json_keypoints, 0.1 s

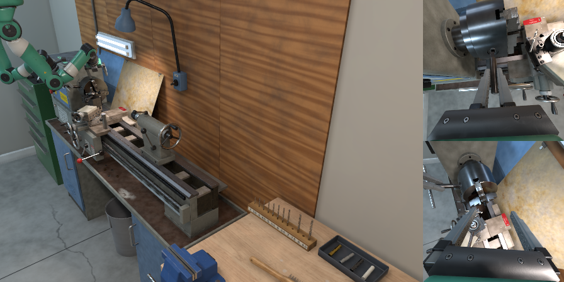R 425 -152 357, 41 54 -73, 86 -50 11, 80. L 320 31 275, 55 3 -83, -10 -99 -11, 15. Base. Camera -481 -2043 919, 62 64 -45, 71 -70 0
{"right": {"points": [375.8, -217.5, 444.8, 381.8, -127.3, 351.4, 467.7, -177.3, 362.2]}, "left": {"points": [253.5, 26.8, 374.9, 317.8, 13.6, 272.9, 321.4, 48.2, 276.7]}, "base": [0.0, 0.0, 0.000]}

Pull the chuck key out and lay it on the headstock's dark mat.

{"right": {"points": [375.8, -217.5, 444.8, 381.8, -127.3, 351.3, 467.8, -177.3, 362.1]}, "left": {"points": [243.7, 27.2, 399.6, 316.7, 24.2, 304.0, 317.9, 44.0, 306.3]}, "base": [-0.1, 0.0, 0.000]}
